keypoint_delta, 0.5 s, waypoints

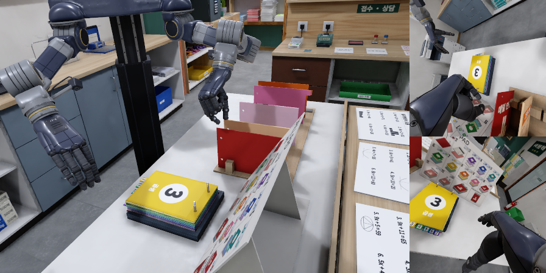R -313 374 547, 0 100 0, 77 0 -64, 96, tips 15 -12 123, 21 106 124, 4 106 125, -13 107 122, -28 104 102. L 25 359 755, 32 93 -17, 86 -21 47, 3, tips 15 -34 124, 16 -60 125, 7 -43 74, -10 -40 66, -21 -39 59. Base. Camera 562, -3 48 87, 100 6 0

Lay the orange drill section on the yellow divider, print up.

R500500500t500500500 L662505491379518571400508561t500500500i500500500m500500500r500500500l500500500 B500500500
